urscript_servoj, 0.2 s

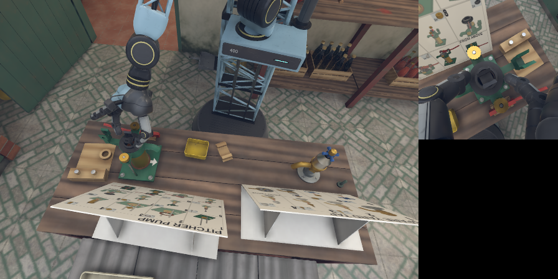R joints 30 26 3 120 42 3 41, 686 -297 195, 49 -18 -85, -33 -94 1, 61, tips 0 -44 176, 30 123 158, 0 41 178, -30 122 160. Torso joints 530. Base. Camera 964 27 780, -50 -10 -86, -27 96 5
servoj([0.5154, 0.4539, 0.0556, 2.0980, 0.7286, 0.0603, 0.7149])
rq_move(153)
set_thumb([0.000, -0.044, 0.176])
set_index([0.030, 0.123, 0.158])
set_middle([0.000, 0.041, 0.178])
set_ring([-0.030, 0.122, 0.160])
set_torso([0.530])
set_base([0.000, 0.000, 0.0000])

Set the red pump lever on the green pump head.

servoj([0.5139, 0.4544, 0.0540, 2.0982, 0.7284, 0.0599, 0.7155])
rq_move(154)
set_thumb([0.000, -0.043, 0.176])
set_index([0.030, 0.124, 0.157])
set_ring([-0.030, 0.126, 0.156])
set_base([0.000, 0.000, 0.0002])
